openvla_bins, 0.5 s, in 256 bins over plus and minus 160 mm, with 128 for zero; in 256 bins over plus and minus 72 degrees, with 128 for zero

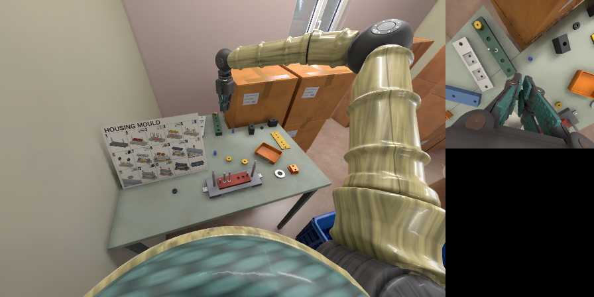R 12 -223 811, 1 69 73, 77 46 -44, 6. Base. Head -13 46. Camera 624, 0 -69 -72

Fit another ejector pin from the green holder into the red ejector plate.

146 197 71 128 143 144 1 128 128 128 128 128
